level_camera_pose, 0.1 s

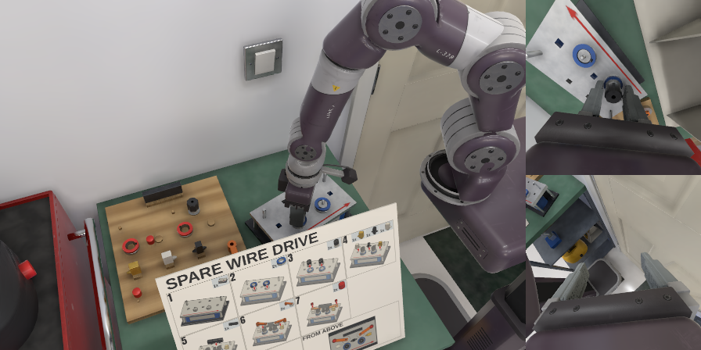R 679 696 861, -66 74 9, 23 9 97, 94. L 79 781 536, 0 100 -2, -27 -2 -96, 36. Base. Camera 884, 0 77 63, 100 0 0
R670674465434574509523509597094 L520695384500600498473498404036 B500500500

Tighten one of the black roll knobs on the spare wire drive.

L520695384500600498501498400000
